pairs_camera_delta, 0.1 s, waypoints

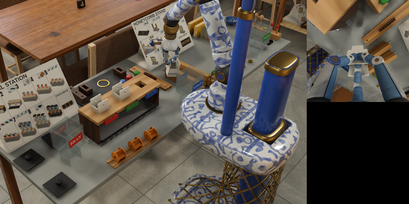R 77 -208 2088, -5 76 65, 39 -59 71, 0, tips 0 -9 144, 6 0 144, -9 5 146. Base. Camera 1342, 1 -79 -62

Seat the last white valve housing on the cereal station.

position x=-16 y=-8 z=-25 rotation rx=+1.3 ry=-15.3 rz=-12.1 grip=+19 thumb thumb_x=+0 thumb_y=+18 thumb_z=-11 index index_x=-25 index_y=-12 index_z=-21 middle middle_x=+27 middle_y=-16 middle_z=-22 | base forward=+0 left=+0 turn_left=+0.0
